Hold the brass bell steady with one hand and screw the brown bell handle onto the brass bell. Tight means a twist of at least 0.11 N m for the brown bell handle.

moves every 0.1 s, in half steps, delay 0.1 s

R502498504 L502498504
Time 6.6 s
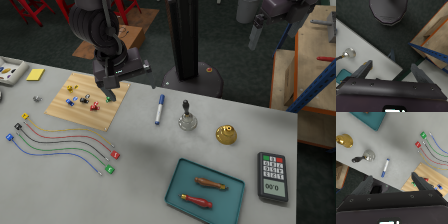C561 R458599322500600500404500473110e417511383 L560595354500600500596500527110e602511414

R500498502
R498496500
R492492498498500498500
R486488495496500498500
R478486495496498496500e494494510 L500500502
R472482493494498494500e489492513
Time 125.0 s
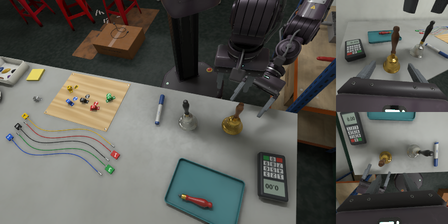C561 R529606324500600500404500528060e474533377 L545635323438545436428500570091e625568424

hold
L498496502
hold
L498498502
hold
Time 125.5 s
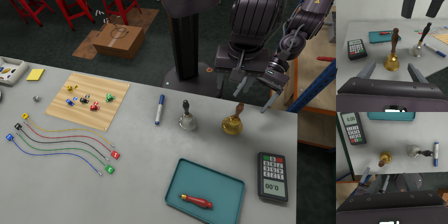C561 R529606324500600500404500528060e475533377 L547634325438545436428500570091e626568427

hold
R498498502
hold
hold
hold
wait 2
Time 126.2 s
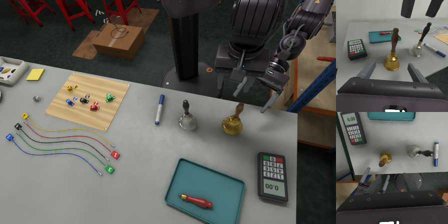C561 R529606324500600500404500528060e475533377 L547634325438545436428500570091e626568427

hold
hold
hold
hold
hold
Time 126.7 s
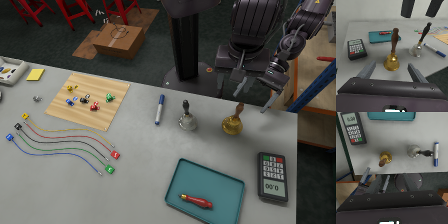C561 R529606324500600500404500528060e475533377 L547634325438545436428500570091e626568427

done
